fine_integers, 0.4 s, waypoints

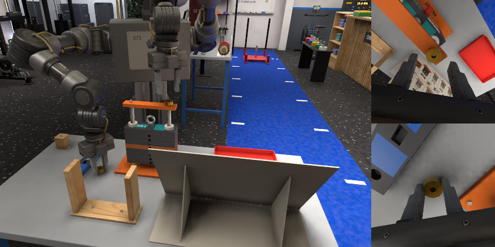R 514 -241 20, 0 0 -100, -51 86 0, 29. L 545 8 317, 0 0 -100, -26 97 0, 50. Base. Camera 1349 -108 591, -88 19 -44, 21 98 1
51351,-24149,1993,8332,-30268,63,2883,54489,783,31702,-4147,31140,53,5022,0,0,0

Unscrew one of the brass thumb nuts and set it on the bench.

51375,-24062,1372,8374,-30284,52,2393,54381,870,31760,-4147,31141,48,5022,14,0,2
